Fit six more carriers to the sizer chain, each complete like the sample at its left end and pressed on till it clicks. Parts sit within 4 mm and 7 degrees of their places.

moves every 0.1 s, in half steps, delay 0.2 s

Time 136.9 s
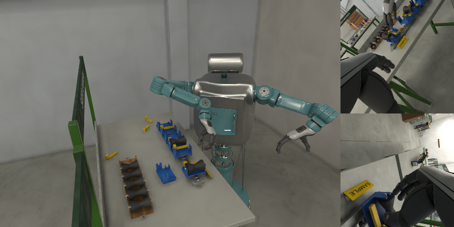C525 R535674521456585472554500416053t515513625i521583625m504578626e478605577 L637665490500600500600500497096t515522618i521385619m505385620e692643543

Rt500466482i500530484
Rt498483487i500516490
Rt501493494m501510494
Rt501498498
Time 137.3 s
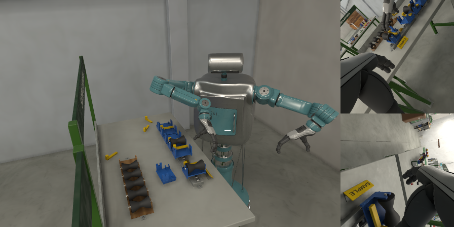C525 R535674521456585472554500416096t515467611i521626609m504624613e478605577 L637665490500600500600500497096t515522618i521385619m505385620e692643543

R494500498501500498500t501504504i500497503m500497503
R465502490506502492500t500511508i500491507m500489508
R434502482509506484500t500512509i500488510m500487510
R407502475512508479500t500511507i500488509m500495504
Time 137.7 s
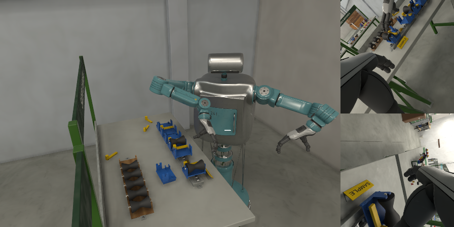C525 R534674521457586472554500416096t515465609i521628609m504628611e477605578 L637665490500600500600500497096t515522618i521385619m505385620e692643543

R395504471515510476500i500495504m500495504
R389504469514510473500t500501502i500499500m500499500e445516562
R387506468514510473500t500496497i500498500m500496501
R387508468513510472500t500494496i500498501m500498501
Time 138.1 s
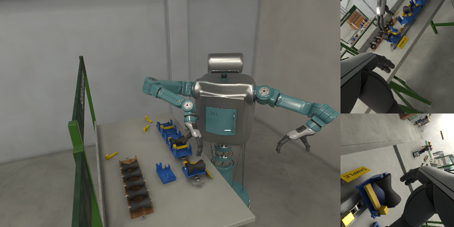C525 R512675515472595485548500412096t515478618i521617618m504617619e462610592 L637665490500600500600500497096t515522618i521385619m505385620e692643543

R391520470512510474500t500500499
R398536473512508477500t500503502
R410552477510506480500t500504503
R425554480507506483500t500504502i500499501m500499501
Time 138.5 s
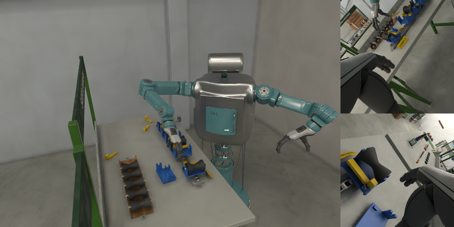C525 R490679510490599495542500409096t515476616i521615618m504615620e456617598 L637665490500600500600500497096t515522618i521385619m505385620e692642543

R442546485505506486500t500507503i500494503m500497501
R467526491503502492500t500501500i500500501m500501500
Rt502499500i500501500m500501500
Rt500497499i500503498m500502499
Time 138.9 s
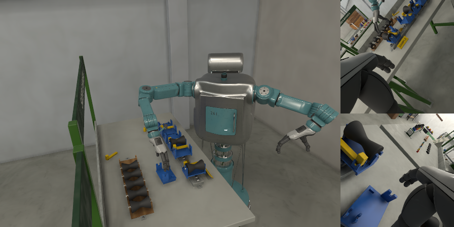C525 R479688507500600499539500408096t515481619i521612620m504614621e455625598 L637665490500600500600500497096t515522618i521385619m505385620e692642543

Ri500501499
hold
R500518500
R502544501
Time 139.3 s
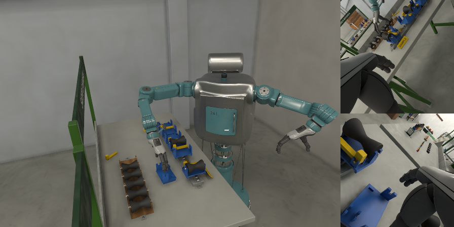C525 R478689507500600500539500408096t515479618i521614619m504616620e455627597 L637665490500600500600500497096t515522618i521385619m505385620e692642543

R502560501t500505503i500495503m500495503e503520492
R500556500
R500544500i500495503m500495503
R500534500t500506503i500495503m500495503
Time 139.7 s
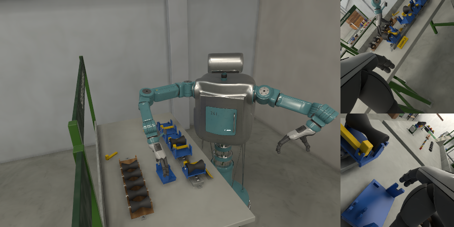C525 R478697507500600500539500408096t515480619i521613620m504614621e455630596 L637665490500600500600500497096t515522618i521385619m505385620e692643543

R500520500i500495503m500495503
Rt500501501i500499500m500495502
Rt501502500m500495501
Rm500495500
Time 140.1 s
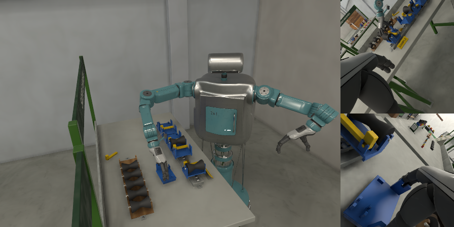C525 R478702506500600499539499408096t514481620i521612622m504607625e456632595 L637665490500600500600500497096t515522618i521385619m505385620e692643543

Rm500495500
Rm500495500
Rt500503501m500499500
Rt500508503i500495502m500498501
Rt500512504i500493503m500497501
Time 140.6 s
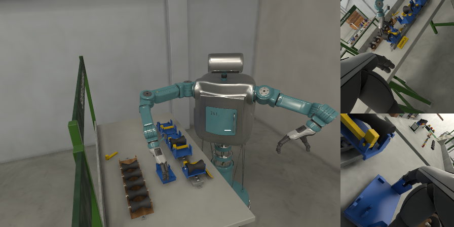C525 R478703506500600499539500408096t516483620i521610622m504603625e456633595 L637665490500600500600500497096t515522618i521385619m505385620e692643543

Ri500492503m500495501
hold
R500496500
R502466501
R506428502500494500500
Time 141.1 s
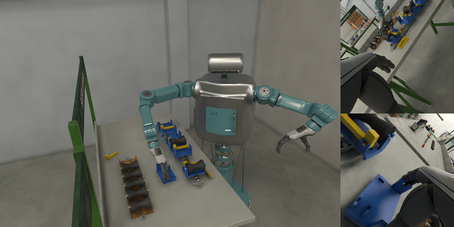C525 R478703507500600500539500408096t516486622i521611622m504604626e456633595 L637665490500600500600500497096t515522618i521385619m505385620e692643543

R514400505500486500500e497456508
R520392510500476500500
R526396512500468500500t499508502
R533412512500462500500
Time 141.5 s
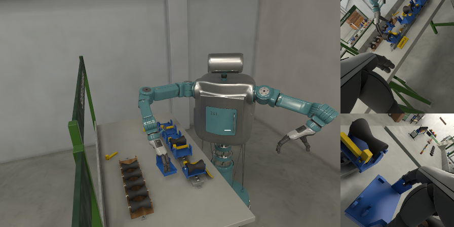C525 R481685508500600500548500412096t516486622i522611622m504604625e455625597 L637665490500600500600500497096t515522618i521385619m505385620e692643543

R541440515501452498500
R547466517501446498500
R549482518500442500500e516498475
R550486519500442500500
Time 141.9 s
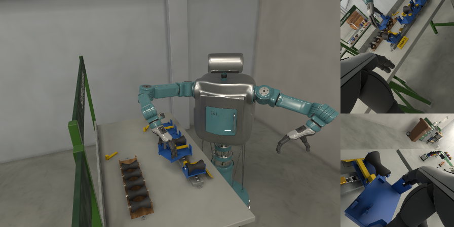C525 R488672510500600499570500429096t516486622i522611622m504604625e456623596 L637665490500600500600500497096t515522618i521385619m505385620e692643543

R550490519500442500500
R549500521503440500500
R549506521500440500500
R550510519500442500500t498507502i499491503m501493501
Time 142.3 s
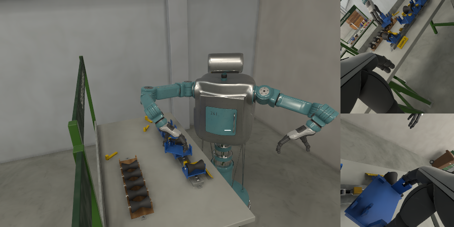C525 R498669514500600499593500464096t516486622i522611622m504604625e460623591 L637665490500600500600500497096t515522618i521385619m505385620e692643543

R550512519500442500500e534506460
R549518518502442501500e538508458
R546530518500446500500e534514463
R540546517501456498500e529522470
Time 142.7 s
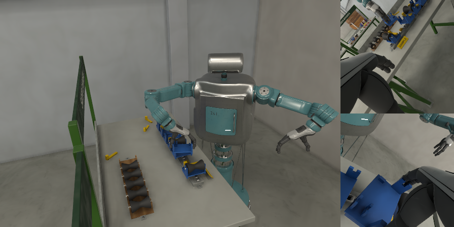C525 R508672518500600499600500506096t515485622i521610622m505604626e466626583 L637665490500600500600500497096t515522618i521385619m505385620e692643543

R523564509501474498500
R508570503502490501500
R500546500
R500516500
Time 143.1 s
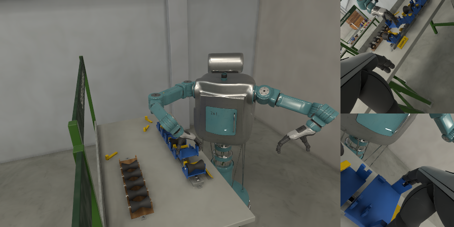C525 R515682521501600500595499532096t515484621i521610622m505603626e471630577 L637665490500600500600500497096t515522618i521385619m505385620e692642543

hold
hold
R500500500
R498510499501500498500
R498518499t500508502i499491503
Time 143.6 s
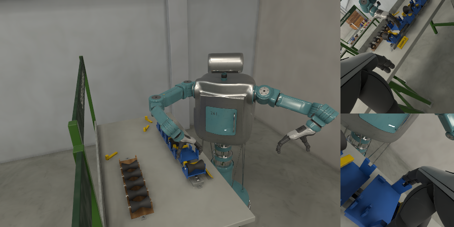C525 R515686521500600500595500532096t515484621i521610622m505603626e472633576 L637665490500600500600500497096t515522618i521385619m505385620e692642543

R498518499
R500514500
R500512500
R500514500
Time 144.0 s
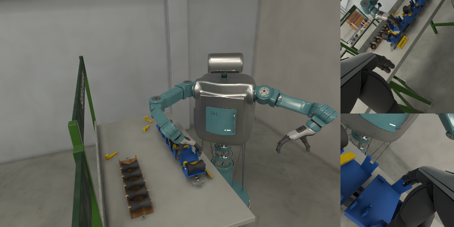C525 R515689521501600501595499532096t515485622i521610622m505604626e472635576 L637665490500600500600500497096t515522618i521385619m505385620e692643543

R500518500
R500520500
R500512500
hold
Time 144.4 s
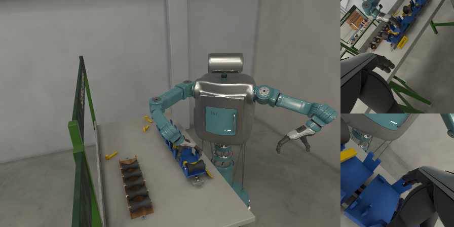C525 R515692521501600501595499532096t516486622i521610622m505604626e473637576 L637665490500600500600500497096t515522618i521385619m505385620e692642543

hold
R499514504t499508502i499488504m499492501
R500522507t499513502i499485504m499490500
R497528508t499514503i500484505
R497532508503500500500t501519503i500487503m500492500e498508503
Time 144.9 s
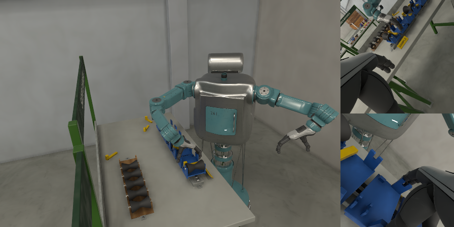C525 R515694521501600500595499532096t516486622i521610622m505604626e473638576 L637665490500600500600500497096t515522618i521385619m505385620e692642543

R499532509i500488504
R499530509
R501520506
R502510504
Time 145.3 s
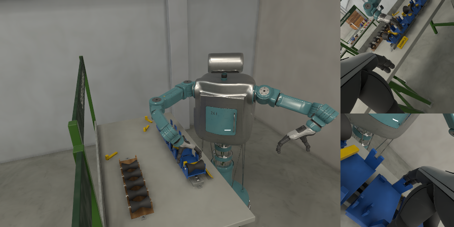C525 R514694521501600500595500532096t513489622i520610621m504605625e472637576 L637665490500600500600500497096t515522618i521385619m505385620e692643543

R504500501
R506492502
R506492502
R506492502
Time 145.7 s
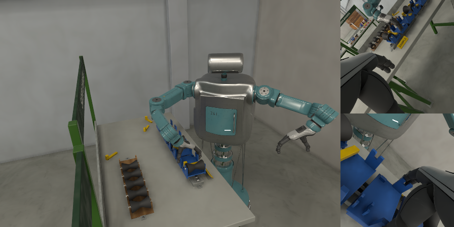C525 R514694521500600501595500532096t515491623i521613620m504606625e473637576 L637665489500600500600500497096t515522618i521385619m505385620e692643543

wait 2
Rt499511502i500488504m500492501
Rt500503501i500496502m500497501
Rt500499500i500501500m500501500
Ri500501499m500501500
Rt500501500i500501499m500502499
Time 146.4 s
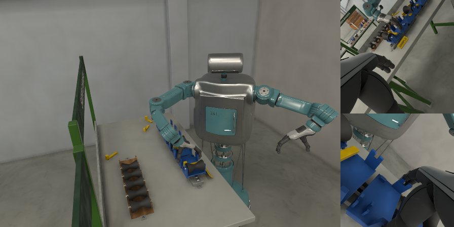C525 R514693521500600501595500532096t515488623i521614620m504606625e473637576 L637665489500600500600500497096t515522618i521385619m505385620e692643543

Rt500501500i500502498m500503498
Rt500497499i500506496m500506497
Rt500489495i500509494m500509495
Rt500490494i500505496m500506497
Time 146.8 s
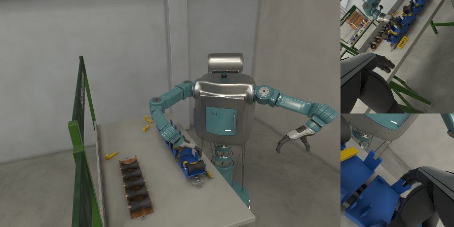C525 R515693521501600501595498532096t515486622i521616619m504609624e473637576 L637665490500600500600500497096t515522618i521385619m505385620e692643543

Ri500501499
Rt500500499i500497502
Rt502502501i500496503
Ri500495503
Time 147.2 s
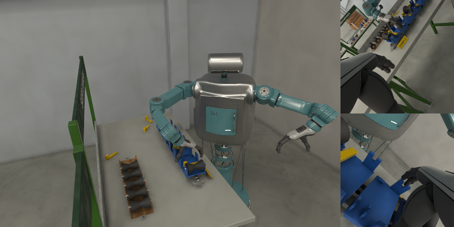C525 R515693521501600501595499532096t515476616i521621615m504616620e473637576 L637665490500600500600500497096t515522618i521385619m505385620e692643543

Ri500495503
Ri500497502
hold
R500486500
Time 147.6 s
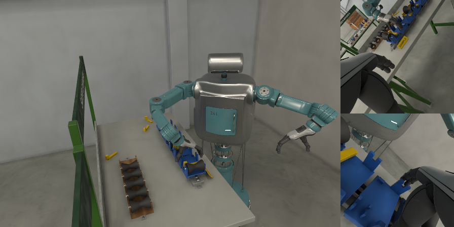C525 R515693521501600501595499532096t517478618i521615619m504616620e473637576 L637665490500600500600500497096t515522618i521385619m505385620e692643543

R500458500
R500438500t499500500
R500432500e498464499
R500448500e500468500
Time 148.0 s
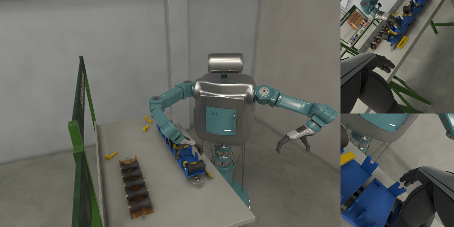C525 R515687521501600501595499532096t517478618i521615619m504616620e472635576 L637665490500600500600500497096t515522618i521385619m505385620e692643543

R500474500t499500500
R500492500
hold
hold
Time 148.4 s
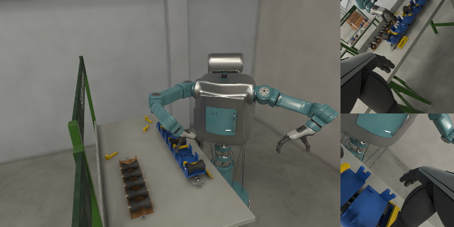C525 R515678521501600501595499532096t516478618i521615619m504616620e472629576 L637665490500600500600500497096t515522618i521385619m505385620e692643543

hold
Rt500501501i499499501m500492501
Rt500504503i497496503m500468499
Rt500507504i495493504m501441481
Rt500508504i495491504m502439461
Rt500507503m502460460
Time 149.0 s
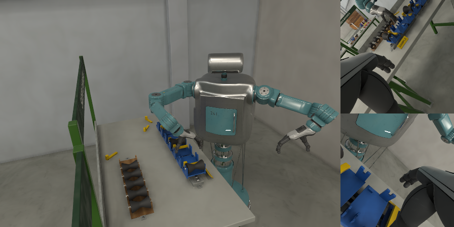C525 R515678521501600501595499532096t515479619i520615620m504606621e472629576 L637665490500600500600500497096t515522618i521385619m505385620e692643543

hold
hold
Rm500499493
R494502501500504500500t500503501i500498501m500499495
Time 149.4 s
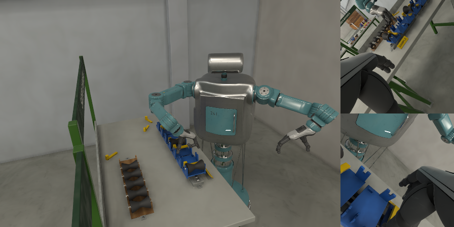C525 R515678521501600501595499532073t515487623i515606624m506545581e472629576 L637665490500600500600500497096t515522618i521385619m505385620e692643543

R473502507500516500500t500508502i500492502
R445504515500532500500t500512501i500489501
R420504521500544500500t500512501i500488501
R408506525500552500500t500510500i500488500
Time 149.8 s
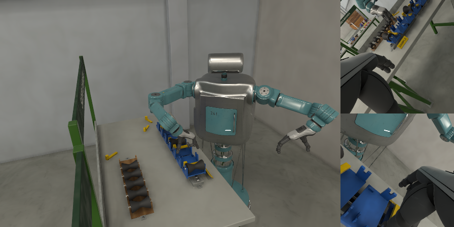C525 R513679521501600501596499528068t515490624i515603625m506544574e470630578 L637665489500600500600500497096t515522618i521385619m505385620e692643543

R404506524500556500500t500510500i500488500e440496583
R402506526500556500500t500510500i500488500e448494586
R402506526500556500500t500510500i500489500e456498584
R402508526500556500500t500509500i500488500e463500585
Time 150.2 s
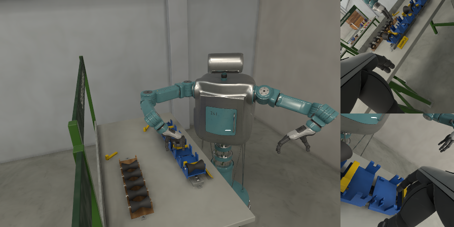C525 R492680527501600501599499487043t515506625i515585626m506543574e455630598 L637665490500600500600500497096t515522618i521385619m505385620e692643543

R402508526500556500500t500509500i500493500
R402506526499556502500t500509500i500495500
R402506526499556502500t500500499i500499500
R402508526500556500500t500503499i500492499m500500499
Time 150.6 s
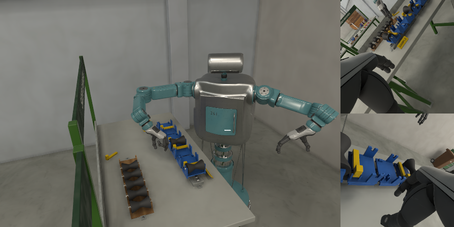C525 R474681532501600500588499453028t515516625i515574626m506543574e449630610 L637665490500600500600500497096t515522618i521385619m505385620e692643543

R402508526502556501500i500497500m500501500
R402508526502556501500t500504500i500497500e494496553
R402508526500556500500t501511498i501491498m500500498e496494546
R401506524499556502500t500503500i500501500m500500501
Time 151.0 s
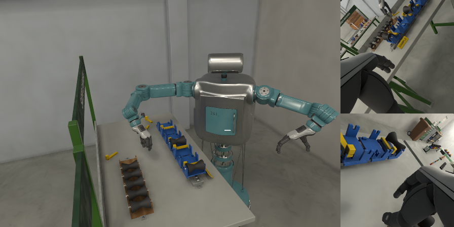C525 R452683538501600500558499419021t515520624i516569625m506543574e446631627 L637665490500600500600500497096t515522618i521385619m505385620e692643543

R401508524500556503500
R402508526502556501500t499497501i499506501
R402508526500556500500
R402508526499556502500
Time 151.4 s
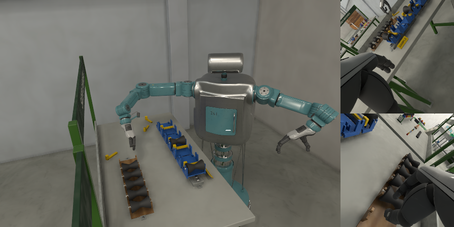C525 R431684543500600500521500402017t516525624i516569625m506544574e446631634 L637665490500600500600500497096t515522618i521385619m505385620e692643543

R402508526500556503500
R402508526502556501500
R405506522500556500500
R410510521500554500500e498496482
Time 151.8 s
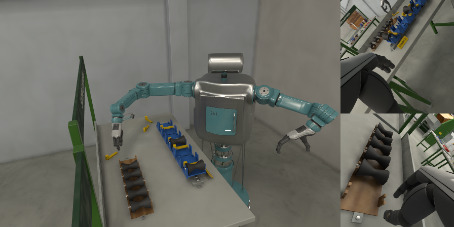C525 R413686548500600500486500401018t515524624i515570625m506544575e446631636 L637665490500600500600500497096t515522618i521385619m505385620e692643543

R427526519500542503500e500496480
R449536512500530503500
R474530506
hold
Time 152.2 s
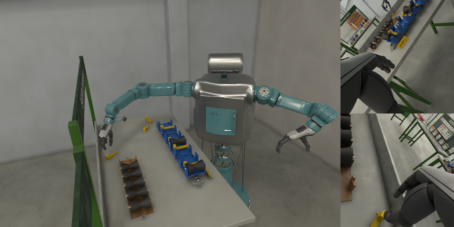C525 R395689553501600500451500413018t515524624i515570625m506544575e446631633 L637665490500600500600500497096t515522618i521385619m505385620e692643543

R500502500
hold
hold
R500528500500502500500
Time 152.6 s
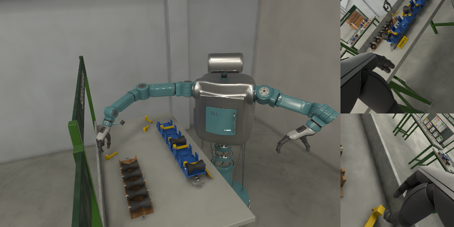C525 R391693553500600500446500416018t515524624i515570625m506544575e446632631 L637665490500600500600500497096t515522618i521385619m505385620e692643543

R500554500t500503500i500497500
R500558500t500505500i500495500
R500542500
R500532500t500504500i500495500
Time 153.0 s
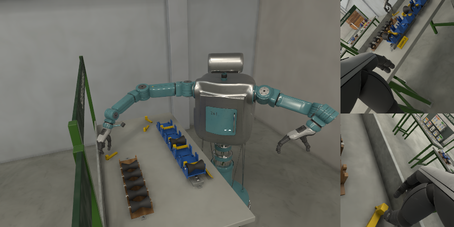C525 R392698553500600500445500416018t515524624i515570625m506544575e446633630 L637665490500600500600500497096t515522618i521385619m505385620e692643543

R500526500t500504500i500495500
R500516500i500495500
Rt500504500i500495500
Ri500494500
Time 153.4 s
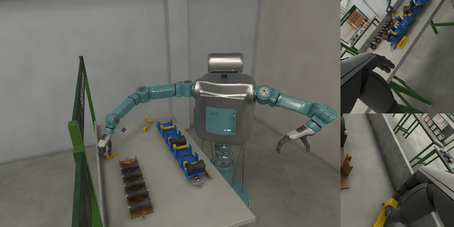C525 R391706554500600500445500416009t515530624i516563626m506544575e446637628 L637665490500600500600500497096t515522618i521385619m505385620e692643543

Rt500502499i500496499m500500499
Rt500507498i501492497m500500497
Rt501512496i502488495
Rt501513496m500500497
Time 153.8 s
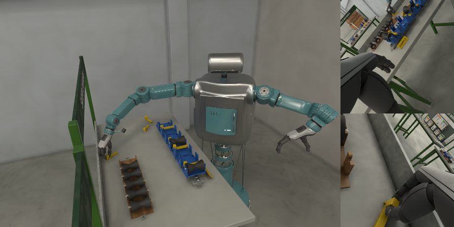C525 R391706553500600500445500416007t515531625i515560626m506544575e446637628 L637665490500600500600500497096t515522618i521385619m505385620e692643543

Rt501514496i502488496m500500497
Rm500500497
R500480500m500500497
R500446500m500500497
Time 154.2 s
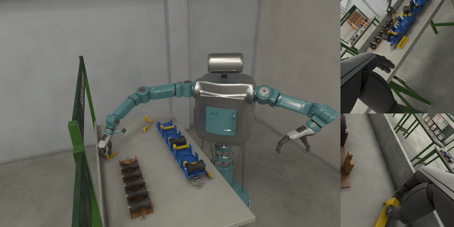C525 R391706554500600500445500416005t515531624i516559625m506544571e446637628 L637665490500600500600500497096t515522618i521385619m505385620e692643543

R511418498500502500500
R529406494498504499500m500500497
R558420488498510496500
R592450482497516493500m500500497
